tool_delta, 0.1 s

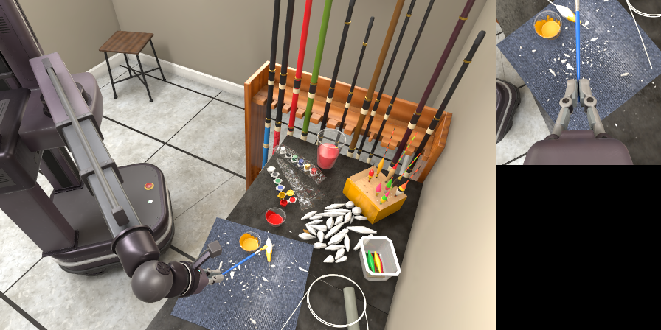R -77 731 318, 53 76 38, 58 0 -81, 2. Camera 841, 0 74 68, 100 1 0

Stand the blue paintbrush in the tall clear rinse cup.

R517500480500498500498
